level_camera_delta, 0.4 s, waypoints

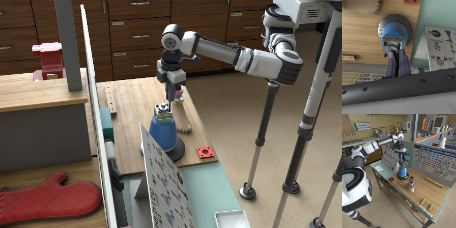R 19 798 1108, -1 100 1, 50 1 -86, 4. Base. Camera 1865, 2 62 79, 100 -3 0

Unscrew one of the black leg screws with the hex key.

R500507500500505500496 B500500500
